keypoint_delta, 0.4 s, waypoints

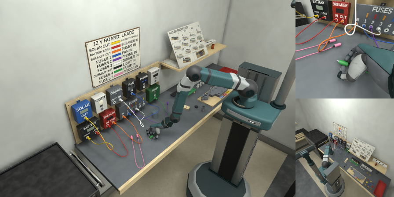R 22 1113 1100, -34 83 -44, -74 5 67, 11, tips 17 28 106, 17 66 108, 6 43 74. Base. Camera 1951, 0 57 82, 100 0 0

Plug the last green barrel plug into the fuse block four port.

R503505503496499502503499496t500500500i499501500m501500501 B500500500
